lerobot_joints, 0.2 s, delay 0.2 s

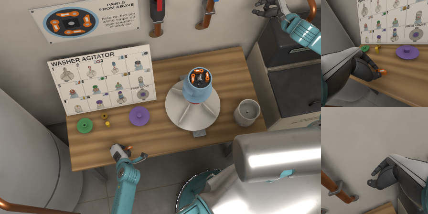R joints 46 73 -23 119 43 -66 113, 569 -378 451, 67 47 -57, 58 -82 0, 7, tips 15 31 124, 15 62 126, 7 44 74. L joints 11 55 -39 109 10 -43 89, 449 282 62, 16 -37 -92, -92 -39 0, 3, tips 15 -33 125, 16 -58 126, 7 -44 70. Torso joints 312. Base. Camera 109 316 1541, 27 -17 -95, -52 -86 0
{"right_j1.pos": 46.1, "right_j2.pos": 72.5, "right_j3.pos": -22.9, "right_j4.pos": 119.2, "right_j5.pos": 42.5, "right_j6.pos": -65.6, "right_j7.pos": 113.5, "right_grip.pos": 7, "right_thumb_x.pos": 15.3, "right_thumb_y.pos": 31.0, "right_thumb_z.pos": 124.4, "right_index_x.pos": 15.2, "right_index_y.pos": 62.4, "right_index_z.pos": 125.5, "right_middle_x.pos": 6.6, "right_middle_y.pos": 43.7, "right_middle_z.pos": 74.0, "left_j1.pos": 10.9, "left_j2.pos": 54.7, "left_j3.pos": -39.2, "left_j4.pos": 108.9, "left_j5.pos": 9.9, "left_j6.pos": -43.1, "left_j7.pos": 88.8, "left_grip.pos": 3, "left_thumb_x.pos": 15.1, "left_thumb_y.pos": -33.4, "left_thumb_z.pos": 124.8, "left_index_x.pos": 16.0, "left_index_y.pos": -58.0, "left_index_z.pos": 126.1, "left_middle_x.pos": 6.7, "left_middle_y.pos": -44.2, "left_middle_z.pos": 69.6, "t1.pos": 311.9, "forward.pos": 0.0, "left.pos": 0.0, "turn_left.pos": 0.0}

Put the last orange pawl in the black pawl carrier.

{"right_j1.pos": 46.0, "right_j2.pos": 72.5, "right_j3.pos": -22.9, "right_j4.pos": 119.2, "right_j5.pos": 42.4, "right_j6.pos": -65.4, "right_j7.pos": 113.5, "right_grip.pos": 7, "right_thumb_x.pos": 15.4, "right_thumb_y.pos": 30.8, "right_thumb_z.pos": 124.4, "right_index_x.pos": 16.0, "right_index_y.pos": 62.2, "right_index_z.pos": 125.6, "right_middle_x.pos": 6.6, "right_middle_y.pos": 43.7, "right_middle_z.pos": 73.3, "left_j1.pos": 25.4, "left_j2.pos": 52.7, "left_j3.pos": -43.0, "left_j4.pos": 118.9, "left_j5.pos": 21.2, "left_j6.pos": -58.5, "left_j7.pos": 81.5, "left_grip.pos": 0, "left_thumb_x.pos": 15.4, "left_thumb_y.pos": -38.5, "left_thumb_z.pos": 123.6, "left_index_x.pos": 15.9, "left_index_y.pos": -53.0, "left_index_z.pos": 124.9, "left_middle_x.pos": 6.7, "left_middle_y.pos": -44.1, "left_middle_z.pos": 69.5, "t1.pos": 312.6, "forward.pos": 0.0, "left.pos": 0.1, "turn_left.pos": 0.0}
